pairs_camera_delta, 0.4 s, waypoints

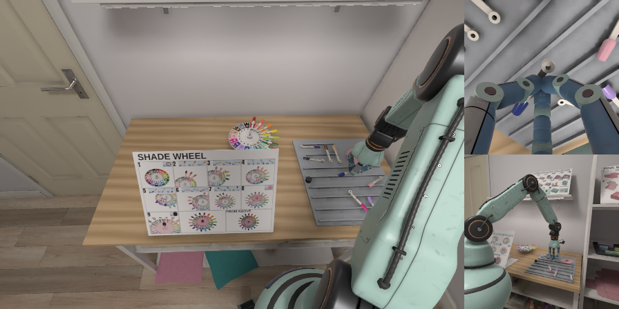R 455 60 809, 0 60 80, 35 75 -56, 0, tips 0 -8 146, 5 4 146, -5 4 146. Base. Camera 741, 0 -63 -78

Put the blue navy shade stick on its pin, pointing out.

position x=-148 y=-57 z=+8 rotation rx=+0.1 ry=-13.9 rz=-16.8 grip=+34 thumb thumb_x=+0 thumb_y=+25 thumb_z=-18 index index_x=-30 index_y=-18 index_z=-29 middle middle_x=+30 middle_y=-18 middle_z=-29 | base forward=+0 left=+0 turn_left=+0.0
